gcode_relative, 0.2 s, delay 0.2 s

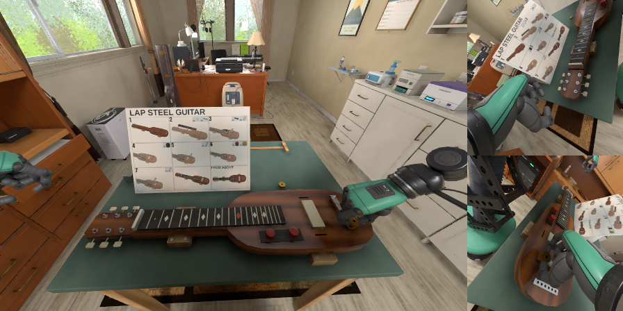R 366 -308 892, 2 2 -100, -4 100 2, 10, tips 17 29 107, 18 63 108, 6 45 63, -10 43 56, -22 42 51. L 367 450 1003, 0 0 -100, -73 68 0, 13, tips 17 -27 106, 17 -67 108, 6 -43 74, -10 -40 66, -21 -39 59. Base. Head 0 30. Camera 156 0 1286, 78 0 -62, 0 -100 0

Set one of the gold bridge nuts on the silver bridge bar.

T1 G91 G1 X0.0 Y0.0 Z0.0 A0.0 B0.0 C0.0 S14.5
T1 M100 (thumb) -0.1 -3.5 0.4
T1 M100 (index) -0.2 3.2 0.5
T2 G91 G1 X0.0 Y0.0 Z0.0 A0.0 B0.0 C0.0 S13.0
